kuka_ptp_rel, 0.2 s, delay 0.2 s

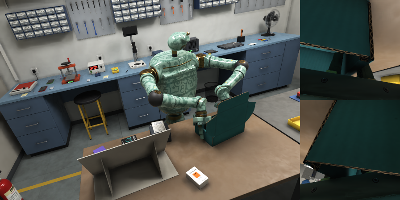R joints 96 22 -110 104 82 -104 119, 541 -130 28, 53 -28 -80, 3 95 -32, 31. L joints 95 31 -106 109 71 -85 114, 543 115 34, 55 1 -83, 1 100 2, 26. Torso joints 315. Base. Camera 1215 -732 785, -82 34 -47, 45 88 -14

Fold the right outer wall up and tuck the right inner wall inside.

R: PTP_REL {A1 0.02, A2 -0.15, A3 -0.02, A4 -0.18, A5 0.10, A6 -0.16, A7 0.09}
R: GRIP(26.6)
